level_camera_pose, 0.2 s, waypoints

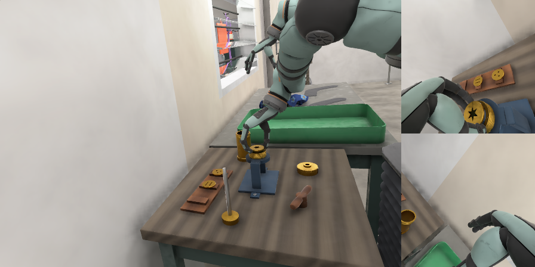R 211 97 952, 0 100 0, -95 0 30, 81, tips 13 -10 103, 18 89 104, 3 90 105. L 120 277 668, -1 100 0, 98 1 20, 35, tips 13 -14 105, 18 -62 105, 3 -62 105. Camera 391, -4 31 95, 99 14 0
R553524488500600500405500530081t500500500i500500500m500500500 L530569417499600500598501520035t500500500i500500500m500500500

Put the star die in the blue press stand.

R553524488500600500404500530081 L530569417499600500598501520032t500499500i500501500m500500501
